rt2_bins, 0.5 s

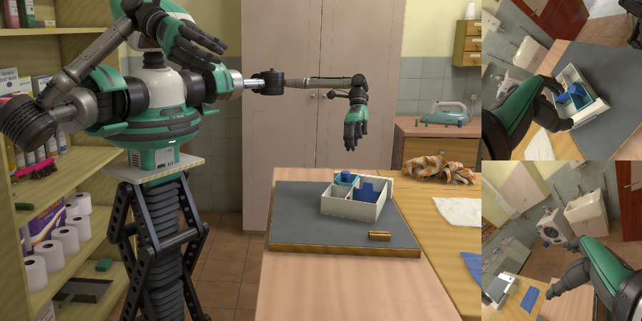R 474 -209 552, 70 59 -40, 61 -79 -8, 96, tips 15 -12 123, 21 106 124, 4 106 125, -13 107 122, -28 104 102. L 418 501 203, 15 1 -99, -25 97 -3, 60, tips 15 -9 124, 24 -84 125, 7 -85 125, -10 -40 66, -22 -39 59. Base. Camera 1096 -862 596, -63 72 -29, 76 66 -1

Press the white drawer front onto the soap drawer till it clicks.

0 128 128 128 128 128 128 0 128 128 128 128 128 128 128 128 128 128 128 128 128 128 128 91 111 150 135 110 128 95 128 128 128 128 128 128 128 128 128 128 128 128 128 128 128 128 128 128
